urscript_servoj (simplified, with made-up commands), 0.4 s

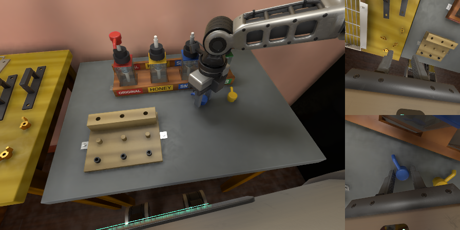R joints 95 44 -112 109 88 -72 37, 410 -175 817, 0 0 -100, 47 -88 0, 38. L joints 115 68 -83 113 112 -113 -128, 350 300 1072, 0 0 -100, 3 -100 0, 45. Torso joints 350. Base. Head -11 56. Camera 110 -14 1211, 55 -11 -83, -20 -98 0
right: servoj([1.6584, 0.7654, -1.9475, 1.9071, 1.5282, -1.2498, 0.6507])
right: rq_move(168)
left: servoj([2.0028, 1.1817, -1.4518, 1.9716, 1.9485, -1.9733, -2.2384])
left: rq_move(151)
set_torso([0.350])
set_base([0.000, 0.000, 0.0000])
set_head([-0.1991, 0.9790])

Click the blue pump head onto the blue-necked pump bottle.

right: rq_move(255)
